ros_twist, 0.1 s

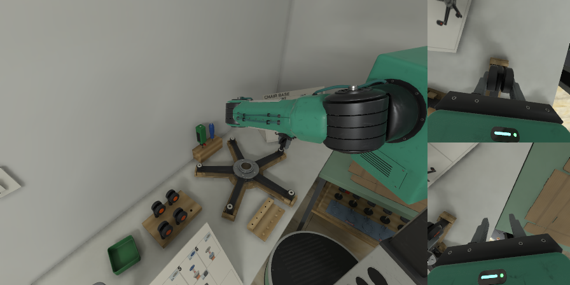R 453 -208 166, 0 0 -100, -45 -89 0, 47. L 533 22 98, 0 1 -100, -97 -23 0, 42. Base. Camera -168 610 852, 74 -19 -65, -29 -95 -5

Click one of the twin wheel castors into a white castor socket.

right_twist: {linear: {x: -0.004, y: -0.001, z: 0.002}, angular: {x: 0.00, y: 0.00, z: 0.00}}
right_gripper: {position: 0.047}
left_twist: {linear: {x: 0.000, y: 0.000, z: 0.000}, angular: {x: 0.00, y: 0.00, z: 0.00}}
left_gripper: {position: 0.033}
cmd_vel: {linear: {x: 0.000, y: 0.000}, angular: {z: 0.00}}
